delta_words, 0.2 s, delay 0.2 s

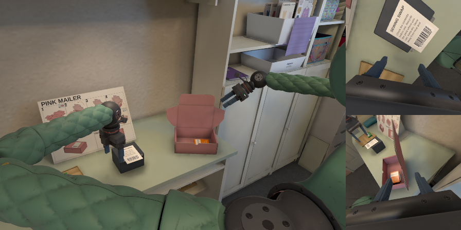R 294 553 1151, -77 64 -3, -1 3 100, 60. L -224 664 824, 1 100 0, 77 0 -63, 84. Base. Camera 782, 2 49 87, 100 -4 0

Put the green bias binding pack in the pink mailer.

R left 1 L left 93 down 14 near 28 cw 8 close 2 B500500500
